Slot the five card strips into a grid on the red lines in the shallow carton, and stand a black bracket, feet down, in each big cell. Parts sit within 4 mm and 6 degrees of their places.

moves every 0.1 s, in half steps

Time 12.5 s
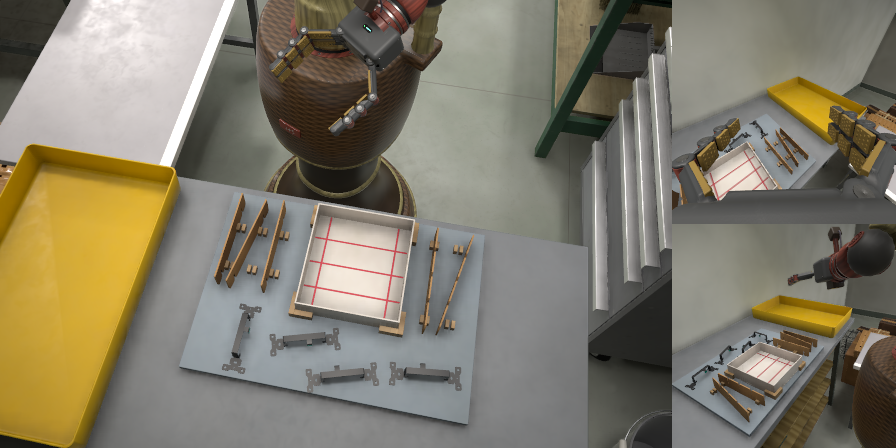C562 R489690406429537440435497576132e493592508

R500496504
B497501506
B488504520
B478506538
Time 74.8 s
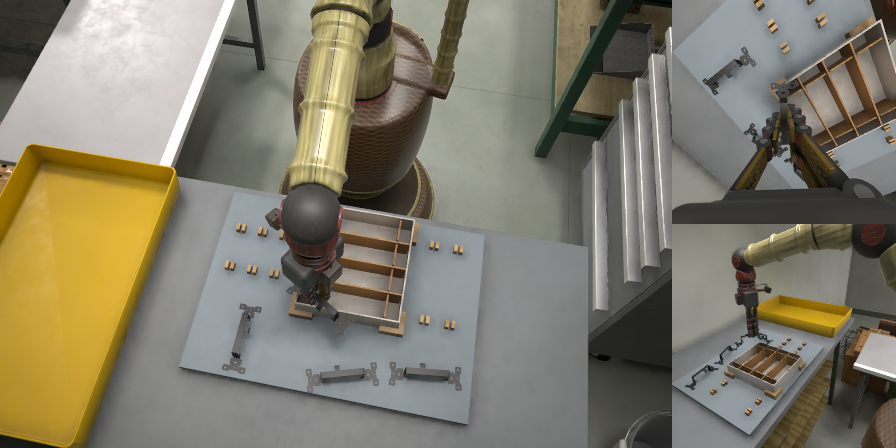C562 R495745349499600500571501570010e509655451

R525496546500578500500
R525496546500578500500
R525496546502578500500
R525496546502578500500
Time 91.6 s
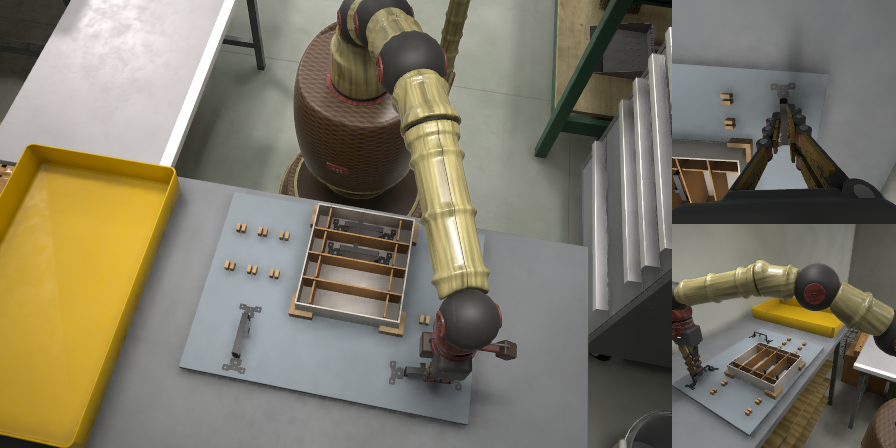C562 R548763319500600500492500400010e531683423

R498430504
R496422508
R482432528
R465450551500502500500
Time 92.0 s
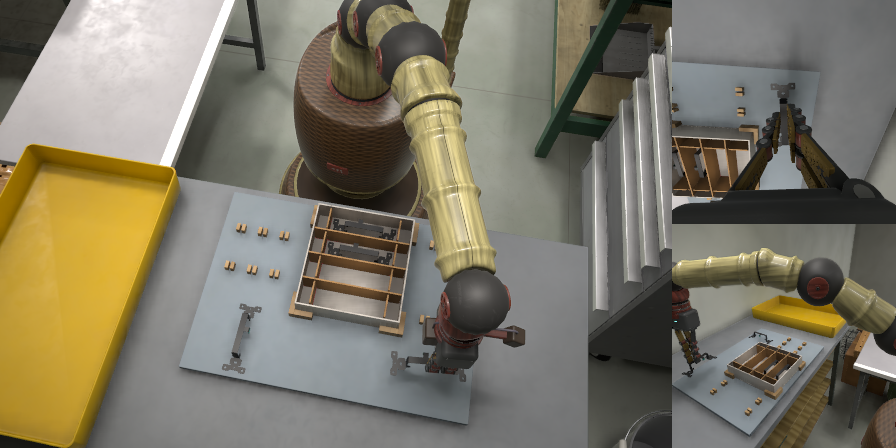C562 R546748321500600500492500400010e530679426

R449470573500506500500
R439486585500506500500
R434498589502506500500
R436498589502506500500
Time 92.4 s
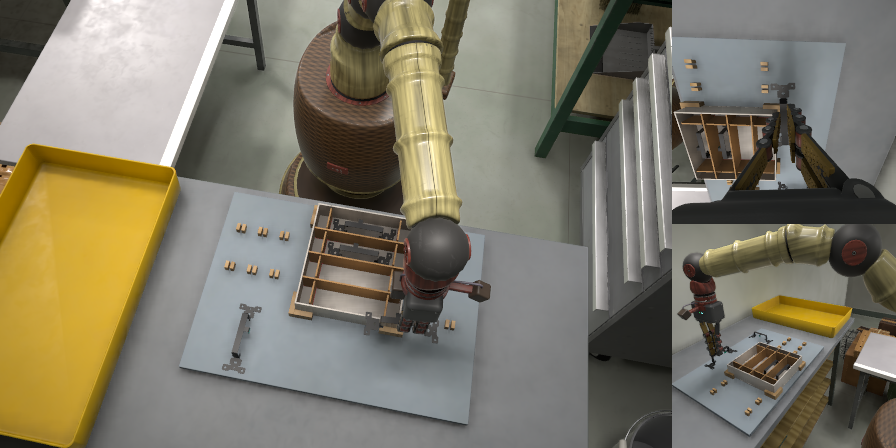C562 R534745338501600499488499401010e524662442

R436498589502508500500
R438498591502506500500
R438498587502506500500
R445500577500506502500
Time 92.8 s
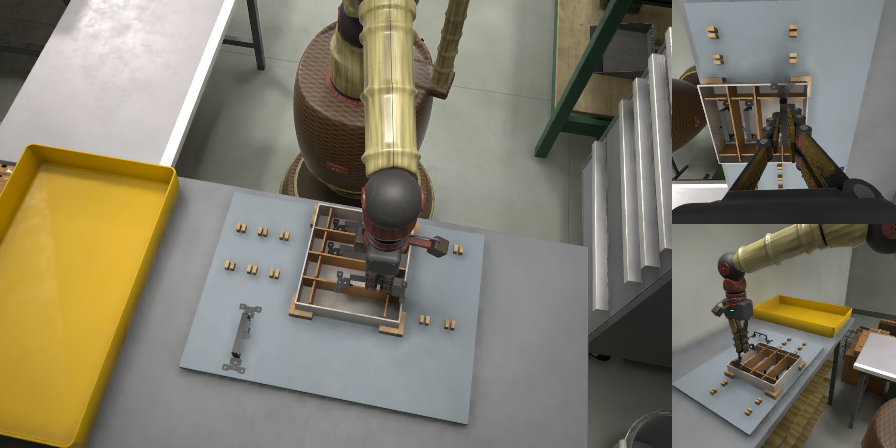C562 R521746357501600499483499401010e518651459

R461510553
R479516530502502500500
R492512512
hold
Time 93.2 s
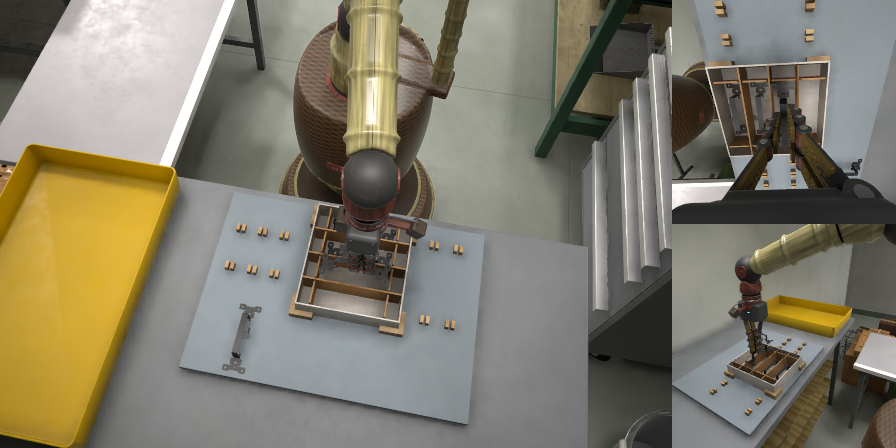C562 R515749364501600500481500402010e517649464

hold
hold
hold
hold
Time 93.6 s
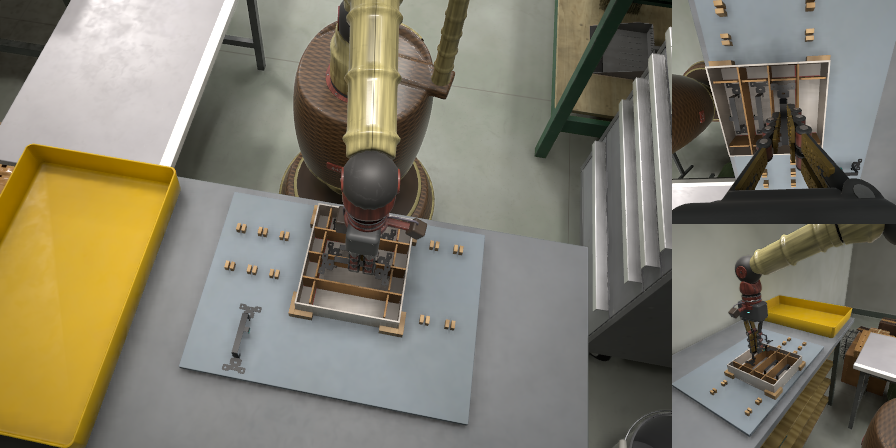C562 R515749364501600500481500402010e517649465

R500508502
R500520502
R498526502
R498526502
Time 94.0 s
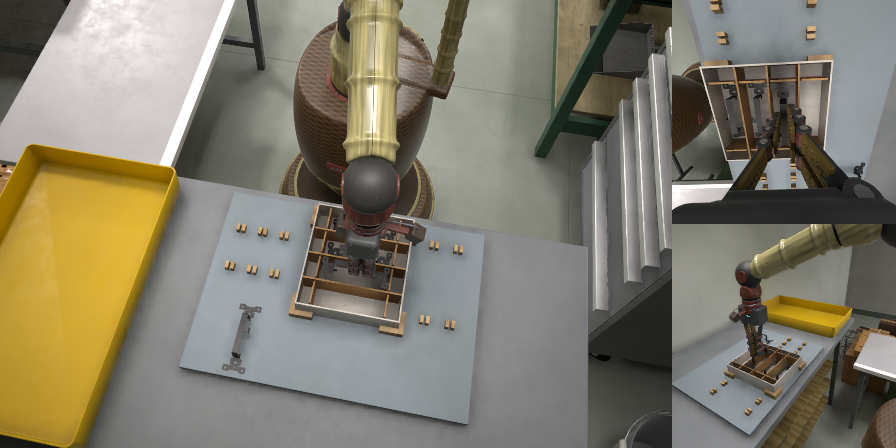C562 R515753364501600500481500402010e517649463

R498528502
R500528502
R500524504
R500520504
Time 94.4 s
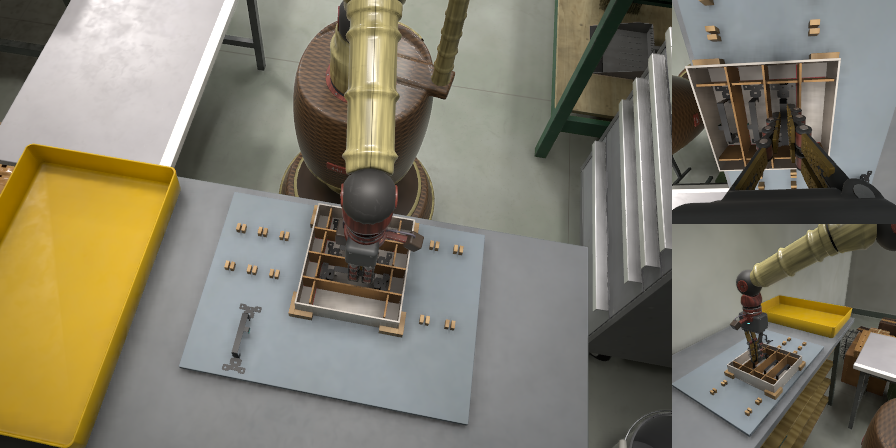C562 R515760364501600500481500402010e516651461

R498516504
R498512502
R498506502
R500500502
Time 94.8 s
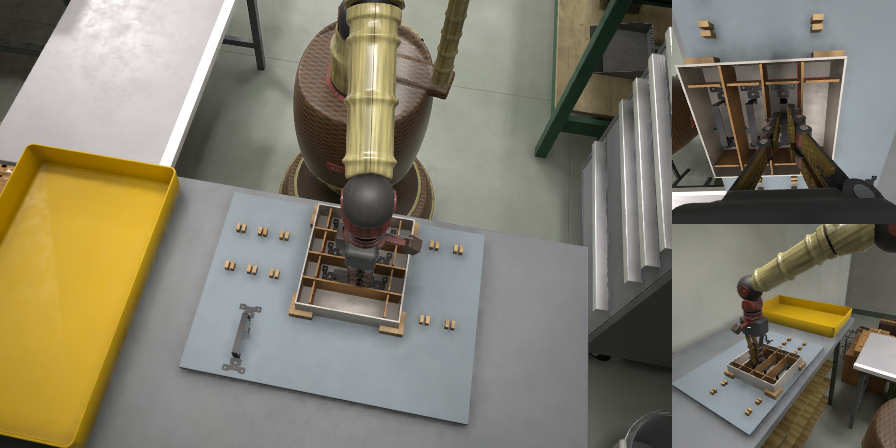C562 R515763364501600500481500402010e516652460

hold
hold
R498498502500498498510
R498498502500498498504
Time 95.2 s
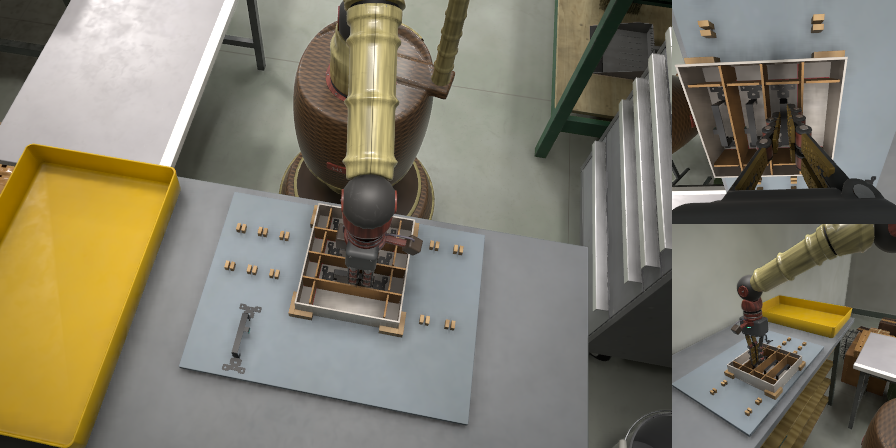C562 R515763364501600500482500402010e517652460

hold
hold
hold
hold
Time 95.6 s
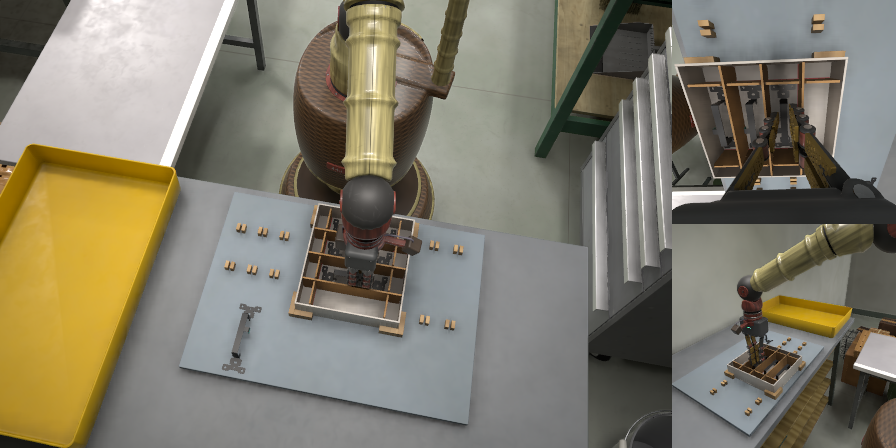C562 R515763364501600500482500402015e516652460

hold
hold
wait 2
R500478504
R500458502
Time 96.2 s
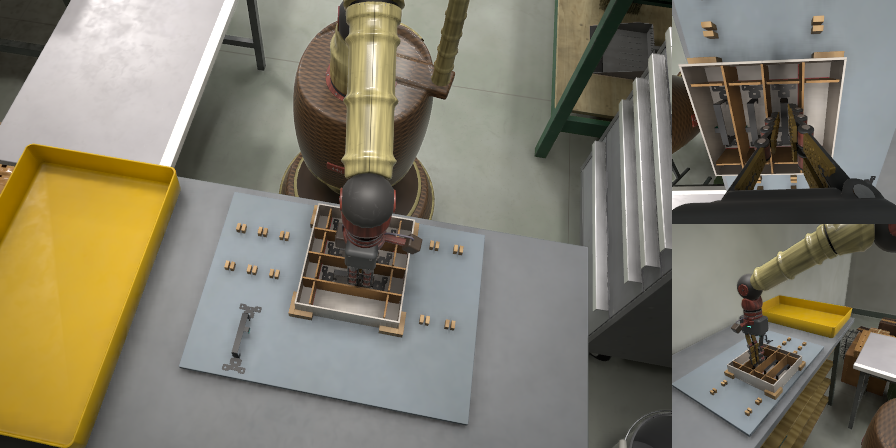C562 R515761364501600500482500402014e516651461

R498442500
R492442498500494500510
R472456488500480500500
R450472475500462500500
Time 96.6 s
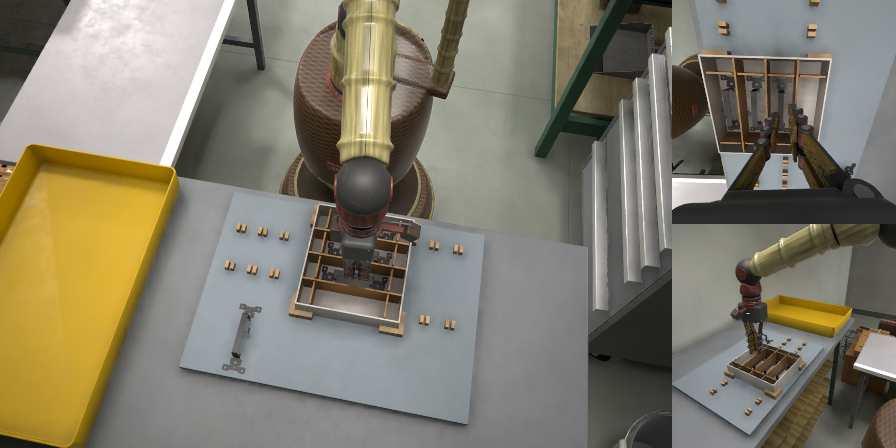C562 R511751362501600500492500400017e516650463

R429488461500446500500
R417498453500434500500
R409502450500426500500
R407500448498424502500
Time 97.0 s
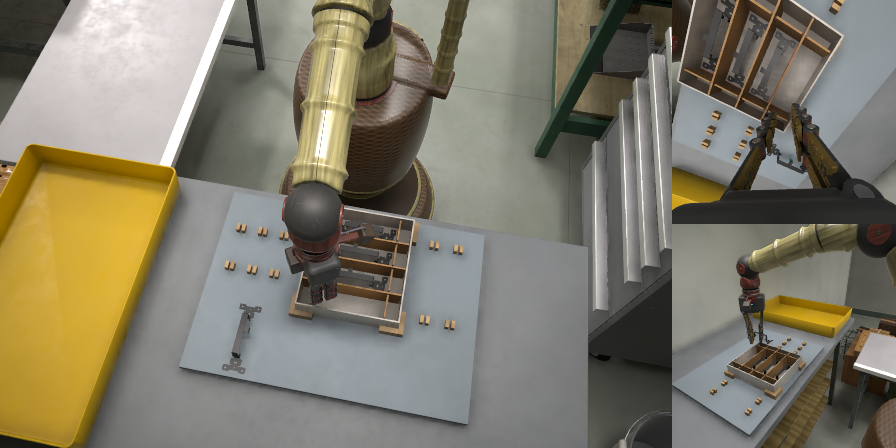C562 R493750351501600501541500409024e509655453

R407500448498424502500
R407502450500424502500
R407502448500424502500
R409502448498426500500
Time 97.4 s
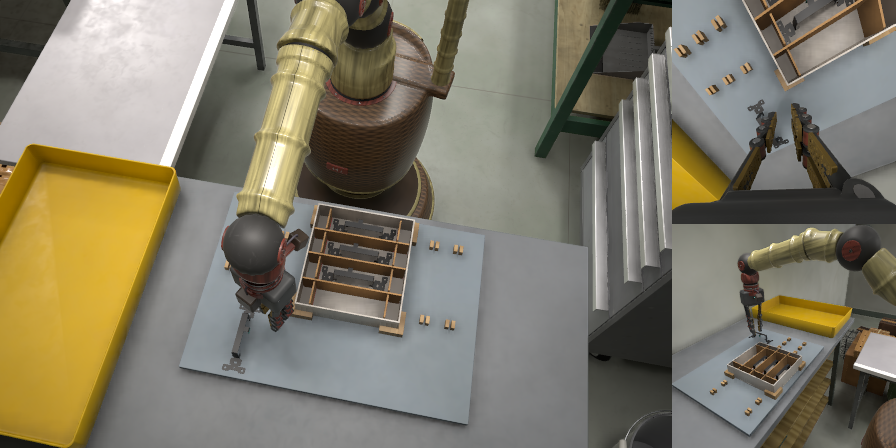C562 R476751341500600501580501440024e500665441

R415500455498432500500
R427504463498442502500
R452510475498460502500
R474516488498478502500
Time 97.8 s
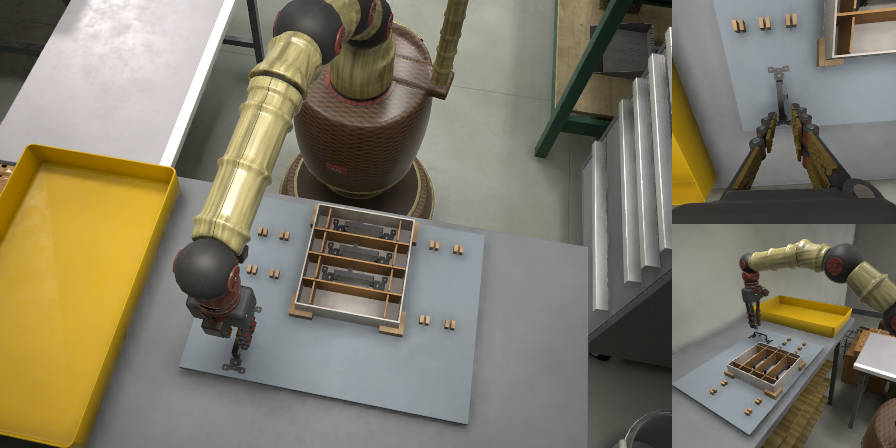C562 R460754331500600500598500479024e492675432

R490510498
R498502502500498500500
hold
hold
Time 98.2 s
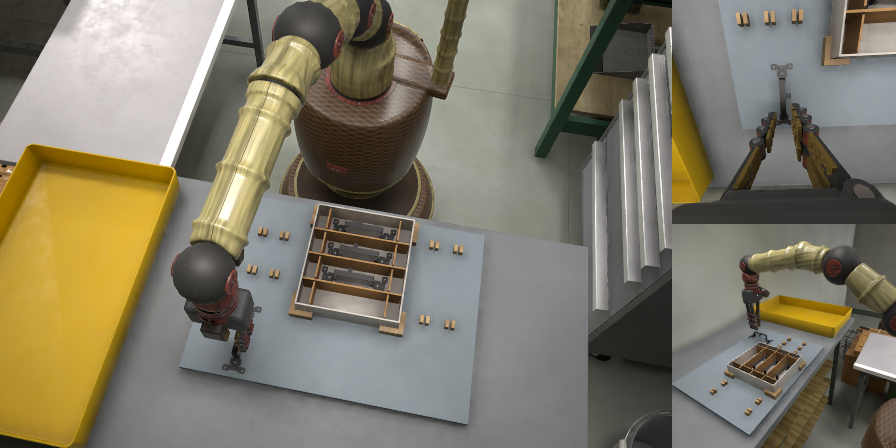C562 R459755331500600500598500482024e491677431

R498510502498500500500
R496520502
R496526502498500500500
R498526502
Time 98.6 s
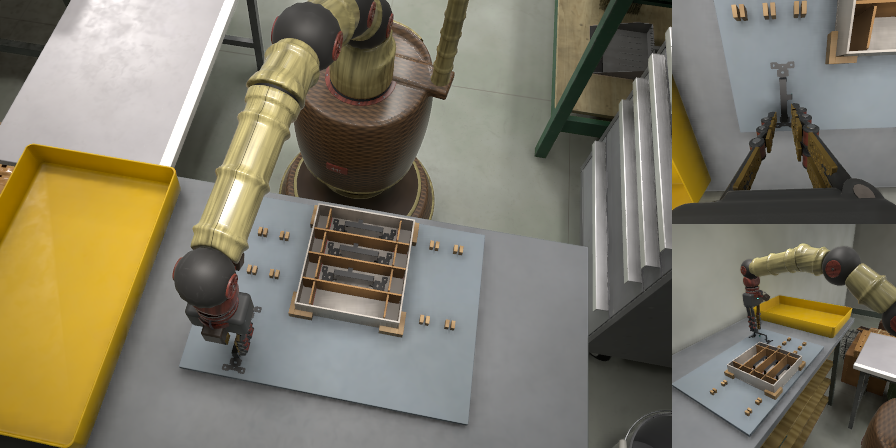C562 R459759331500600499598500482024e491677431

R500522504
R500518504500500500476
R500508502
R500502502
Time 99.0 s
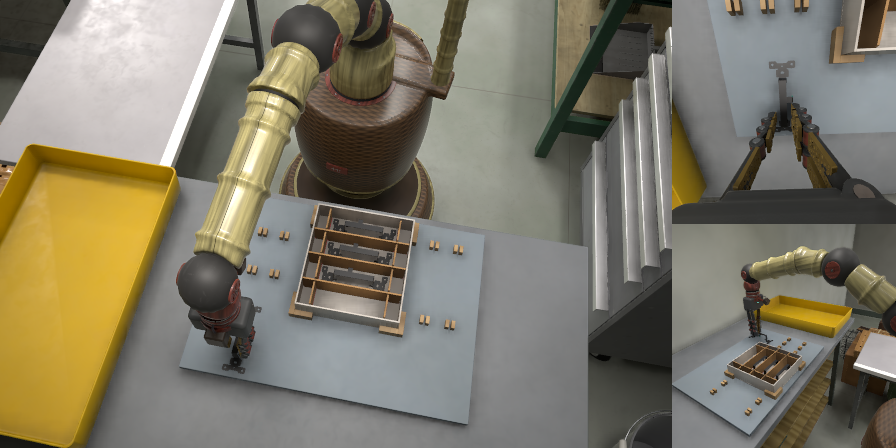C562 R459763331500600499598500482024e491678431

R500498504
hold
hold
hold
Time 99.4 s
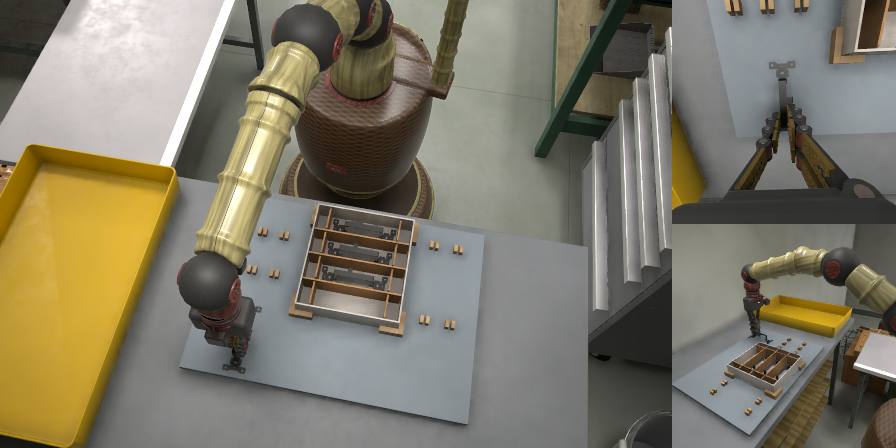C562 R459764331500600499598500482010e491678431

hold
hold
R498476502
R498456502
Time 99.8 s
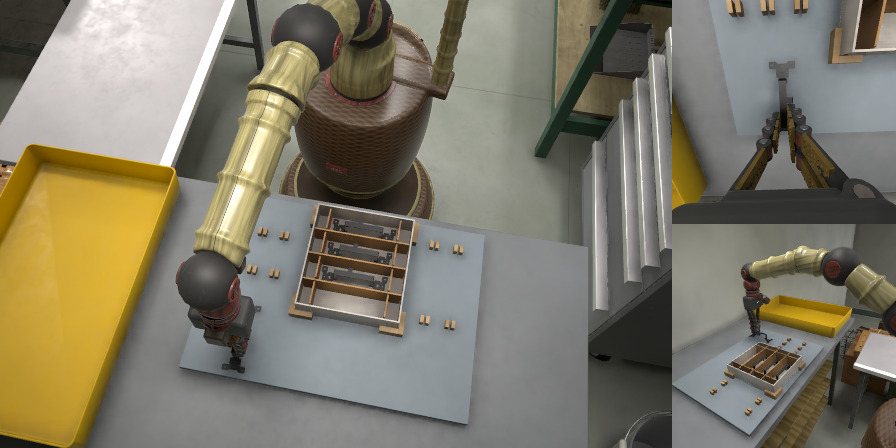C562 R459762331500600499598500482010e491678431

R500434504
R504426506500496500500
R522430510500482500500
R544446517500466500500
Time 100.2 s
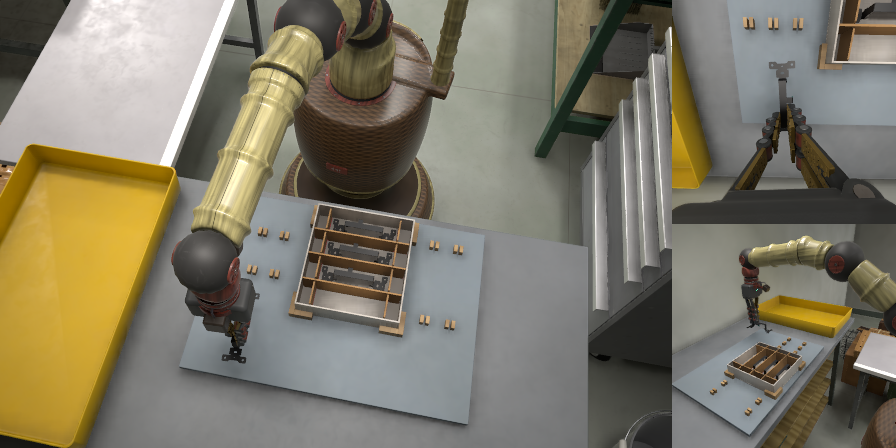C562 R462747332500600499600500491010e492674433

R568472525500446500500
R583488531500432500500
R591498536500426500500
R593496536500424500500
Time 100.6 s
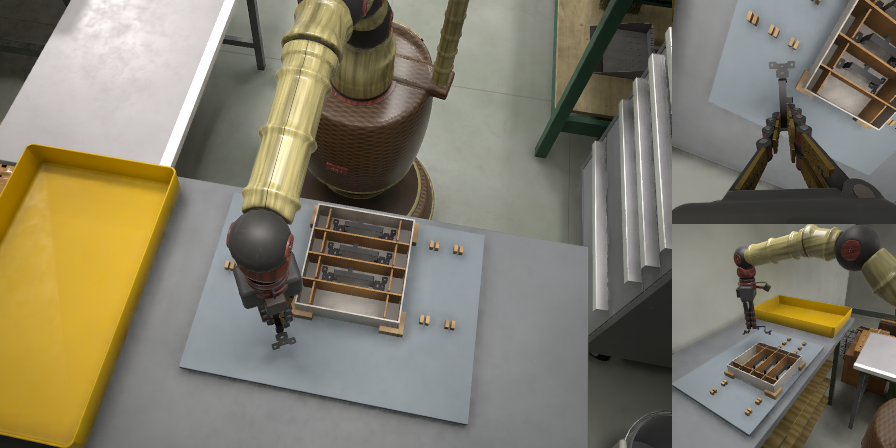C562 R478745337499600498594502534010e501665441

R593498536500424500500
R591498534502424500500
R591498534502422500500
R591498534500424498500
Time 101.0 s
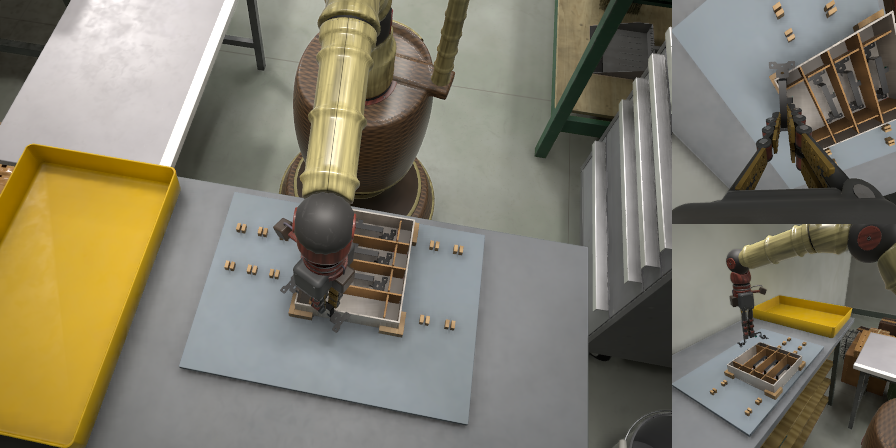C562 R498746344499600498560502580010e510658449

R581500533500432498500
R568500527500442500500
R546510519502462500500
R524516510502480498500
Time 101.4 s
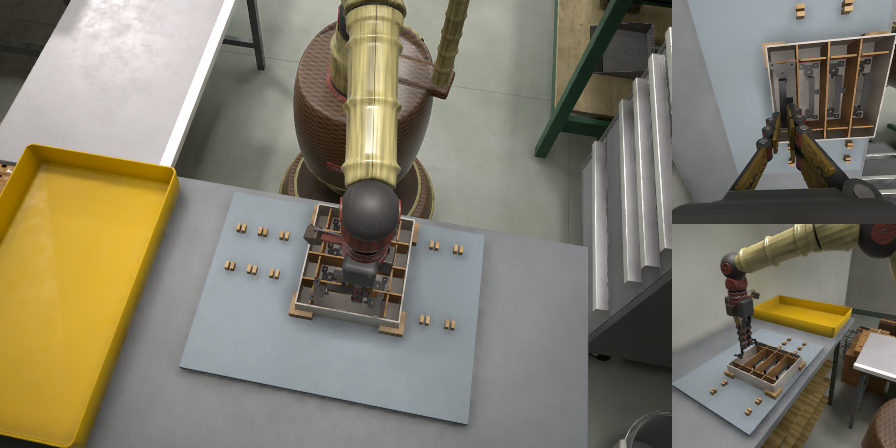C562 R514748350499600498521502598010e516655453

R508510504500492498500
hold
hold
hold
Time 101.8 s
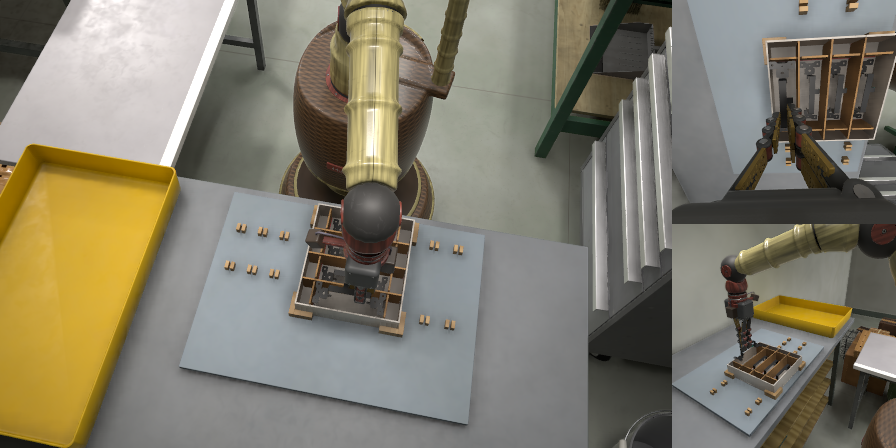C562 R515749350500600498519502598010e516655454

R498508504498500500500
R498520506496498502500
R498526506
R500526504498500500500
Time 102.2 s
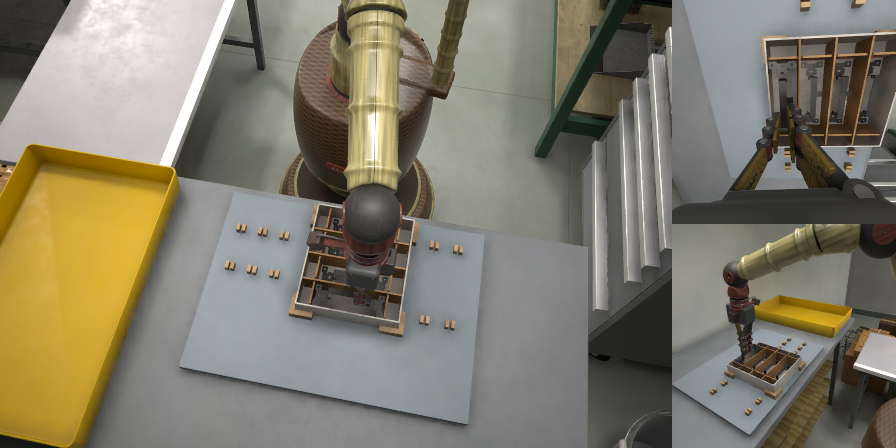C562 R514754350499600496518504598010e517655454

R500528502
R498526502
R498522502
R500520504
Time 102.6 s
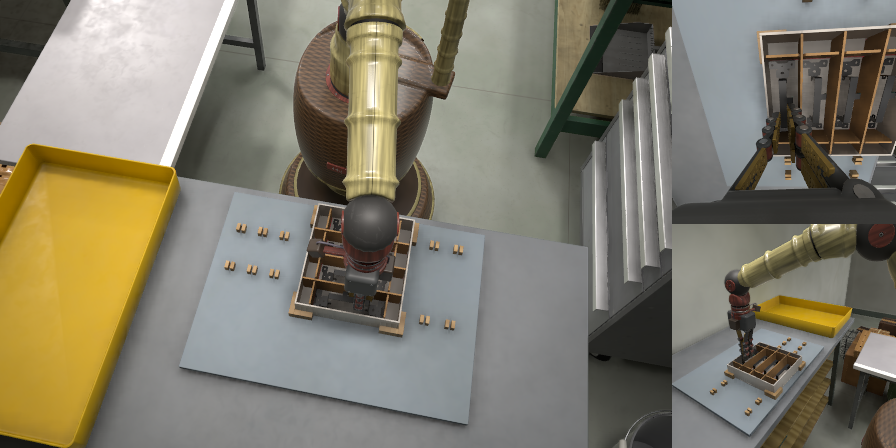C562 R514760350499600496518504598010e516656453

R500518504
R500514502
R498506502
hold
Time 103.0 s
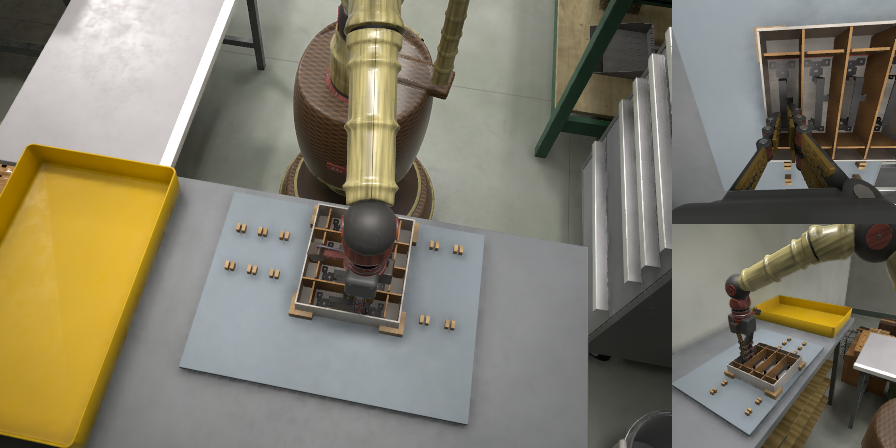C562 R514763350500600496518504598010e516657452

hold
hold
R500498502500500500510
R500498502500500500504
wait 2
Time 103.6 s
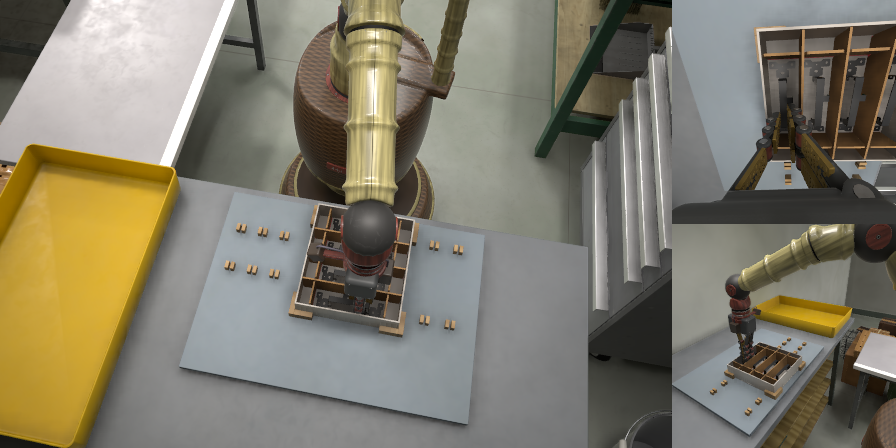C562 R514763350500600496518504598011e516657451

hold
hold
hold
hold
R498478504
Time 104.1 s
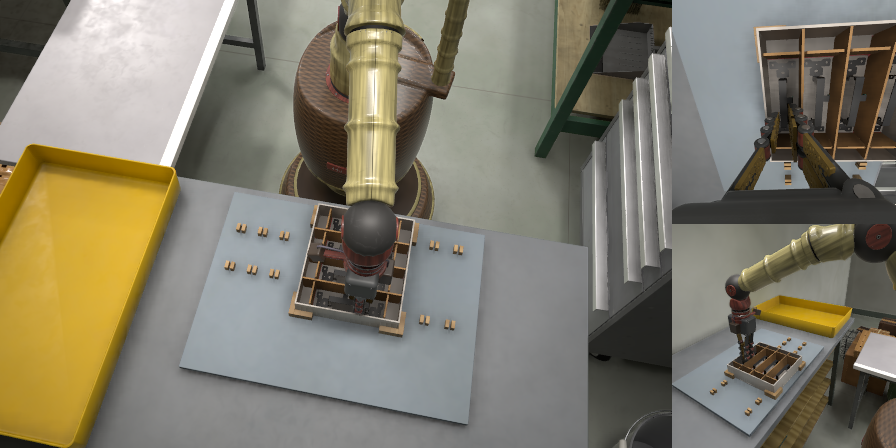C562 R515763350500600496518504598014e516657452

R498458504
R498444504
R500442506498500500526
R500440518
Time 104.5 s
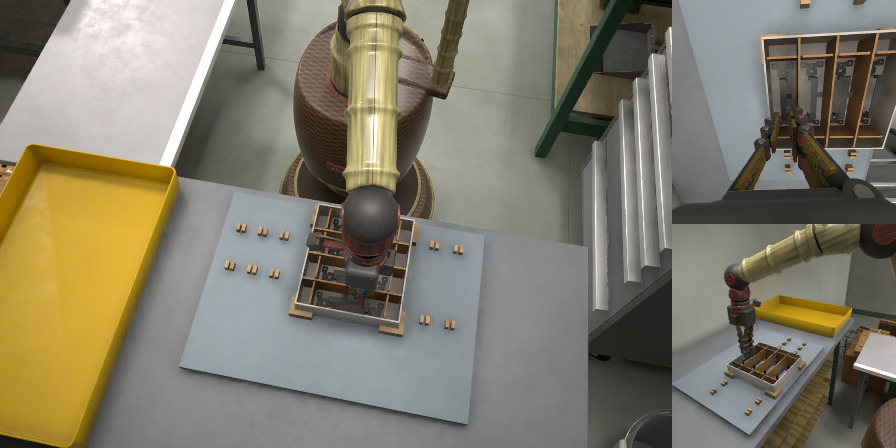C562 R514753351500600496518504598014e516654455

R499440534
R499442554
R501444564
R501456556
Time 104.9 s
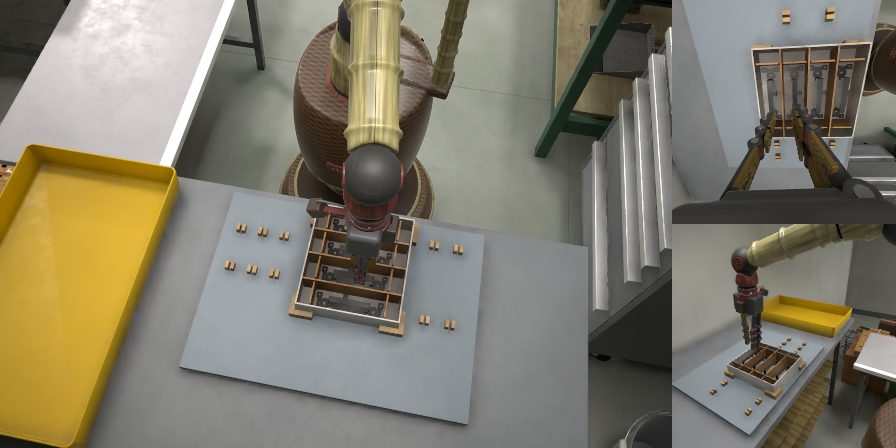C562 R515741361500600495518505598032e517648467

R501470538
R500486516
hold
R498500502
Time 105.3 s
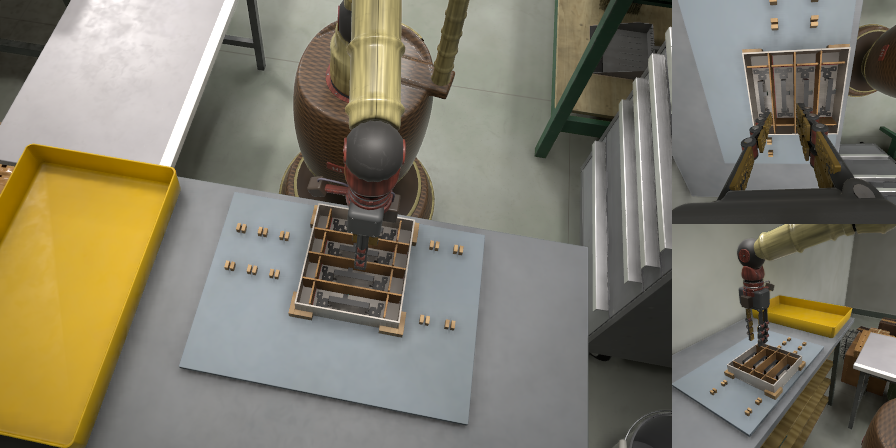C562 R515738365500600495518505598040e517646471

hold
hold
hold
hold
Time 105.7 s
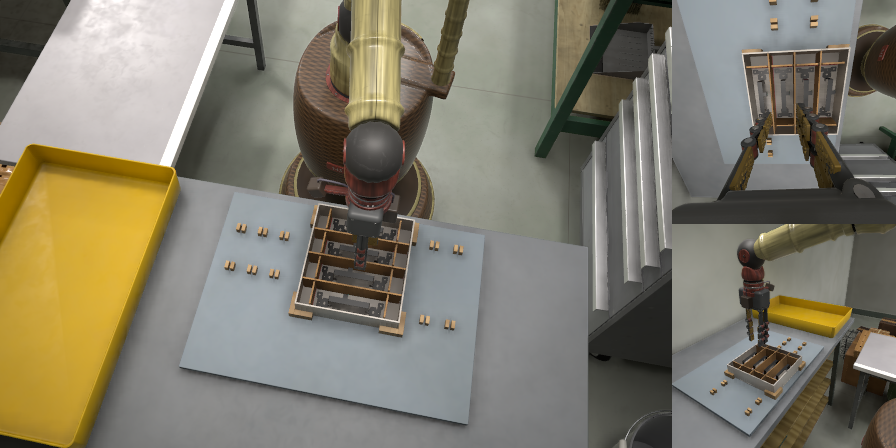C562 R515738365500600495518505598040e517646471

hold
hold
hold
hold
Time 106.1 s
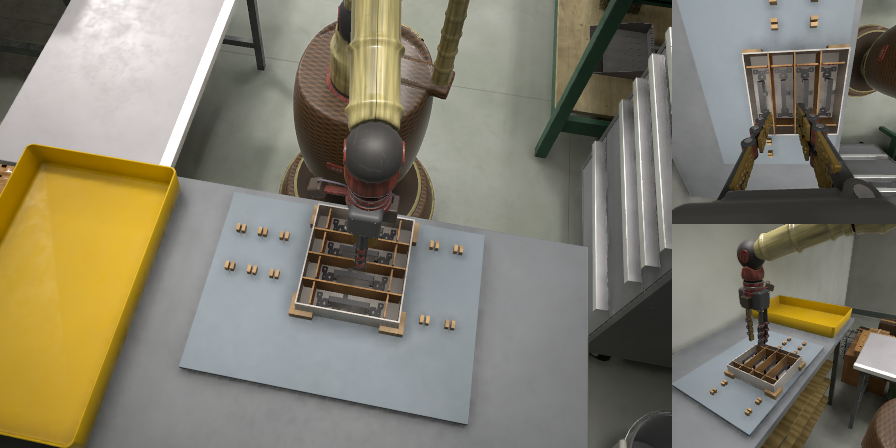C562 R515738365500600495518505598040e517646471

hold
hold
hold
hold
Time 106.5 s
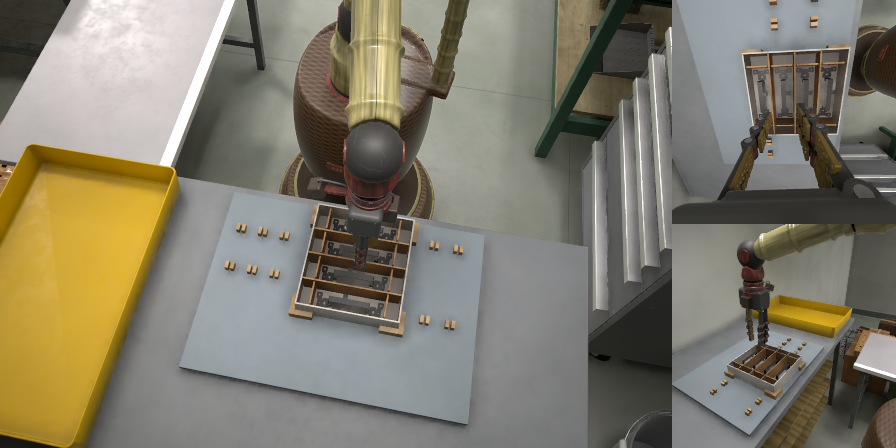C562 R515738365500600495518505598040e517646471

done
